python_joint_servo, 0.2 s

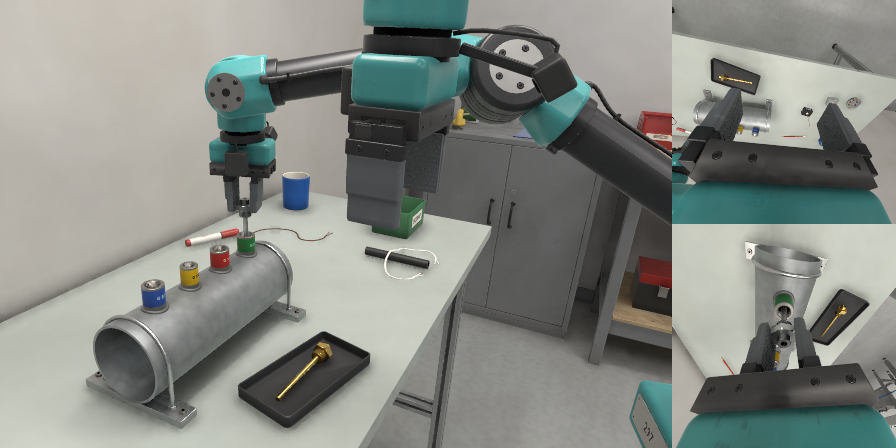R joints -8 54 51 -20 80 -84, 797 -244 1037, -1 0 -100, -99 -11 1, 26. L joints -31 18 100 -18 73 24, 519 108 1188, 0 0 -100, 23 97 0, 94. Camera 488 500 1305, 19 -92 -35, -98 -22 4
right.servo_j([-0.140, 0.938, 0.883, -0.353, 1.391, -1.468])
right.gripper.move(0.026)
left.servo_j([-0.541, 0.320, 1.745, -0.311, 1.276, 0.426])
left.gripper.move(0.094)

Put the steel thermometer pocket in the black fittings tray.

right.servo_j([-0.155, 0.937, 0.799, -0.347, 1.476, -1.397])
right.gripper.move(0.021)
